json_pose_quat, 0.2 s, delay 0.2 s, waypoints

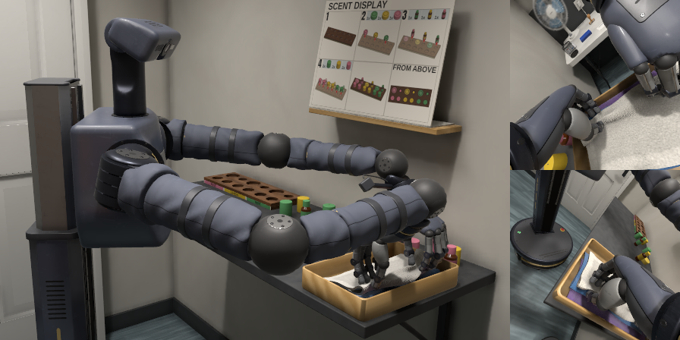R 542 -220 860, 0 0 -100, -52 85 0, 16, tips 15 31 125, 21 62 125, 4 62 126, -12 63 122, -27 65 109. L 673 -138 860, 0 0 -100, -53 85 0, 17, tips 15 -31 124, 21 -62 126, 4 -63 126, -13 -63 121, -27 -64 109. Base. Camera 217 -1249 1342, 8 97 -24, 100 -8 1
{"right": {"position": [0.542, -0.220, 0.860], "rotation": [0.001, 0.272, -0.962, 0.000], "gripper": 0.016, "thumb": [0.015, 0.031, 0.125], "index": [0.021, 0.062, 0.125], "middle": [0.004, 0.062, 0.126], "ring": [-0.012, 0.063, 0.122], "little": [-0.027, 0.065, 0.109]}, "left": {"position": [0.673, -0.138, 0.860], "rotation": [0.001, 0.275, -0.961, -0.001], "gripper": 0.017, "thumb": [0.015, -0.031, 0.124], "index": [0.021, -0.062, 0.126], "middle": [0.004, -0.063, 0.126], "ring": [-0.013, -0.063, 0.121], "little": [-0.027, -0.064, 0.109]}, "base": [0.000, 0.000, 0.000]}

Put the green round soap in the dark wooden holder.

{"right": {"position": [0.542, -0.220, 0.862], "gripper": 0.022, "thumb": [0.015, 0.029, 0.125], "index": [0.021, 0.066, 0.125], "middle": [0.004, 0.065, 0.126], "ring": [-0.012, 0.066, 0.122], "little": [-0.027, 0.068, 0.109]}, "left": {"position": [0.674, -0.138, 0.862], "gripper": 0.023, "thumb": [0.015, -0.027, 0.124], "index": [0.021, -0.066, 0.126], "middle": [0.004, -0.066, 0.126], "ring": [-0.013, -0.066, 0.121], "little": [-0.027, -0.067, 0.109]}}
